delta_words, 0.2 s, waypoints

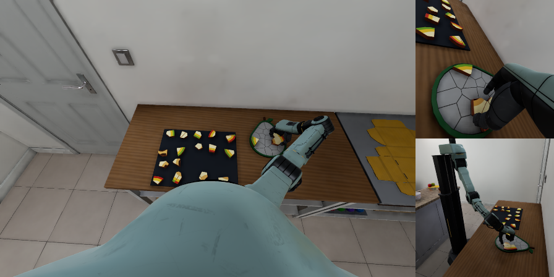R 398 776 510, 0 100 0, -62 0 78, 33, tips 19 20 149, 19 92 150, 8 52 80, -13 50 71. Base. Camera 1675, 0 83 55, 100 0 0

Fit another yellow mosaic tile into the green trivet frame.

R left 24 up 9 near 12 ccw 1 open 1t500499500i500500500m500500507r500499506 B500500500
